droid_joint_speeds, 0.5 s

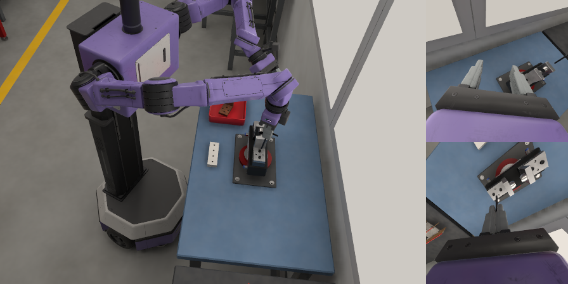R joints 116 7 65 59 -23 -105 77, 589 -33 1096, 0 0 -100, -2 100 0, 4. L joints 107 74 76 135 30 65 46, 532 204 1085, 80 -18 -58, -21 -98 0, 60. Torso joints 773. Base. Camera 761 -841 1980, -26 59 -76, 87 48 7

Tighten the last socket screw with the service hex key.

[-0.16, 0.06, 0.29, 0.00, -0.19, -0.18, -1.21, 1.00, 0.00, 0.00, 0.00, 0.00, 0.00, 0.00, 0.00, 0.36, 0.000, 0.000, 0.000, 0.000]
